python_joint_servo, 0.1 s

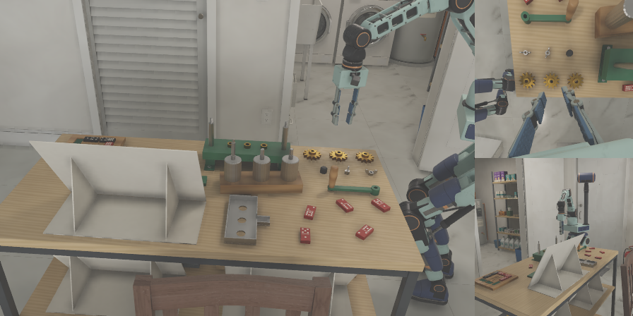R joints -33 40 6 73 -5 66 96, 505 354 159, 1 0 -100, 83 55 1, 40. Torso joints 318. Base. Camera 374 1748 794, 30 -81 -51, -93 -36 3
arm.servo_j([-0.574, 0.701, 0.112, 1.283, -0.084, 1.157, 1.677])
arm.gripper.move(0.040)
torso.move(0.318)
base.move(0.000, 0.000, 0.000)

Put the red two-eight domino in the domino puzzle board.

arm.servo_j([-0.570, 0.705, 0.113, 1.279, -0.082, 1.159, 1.673])
base.move(-0.007, 0.002, -0.001)
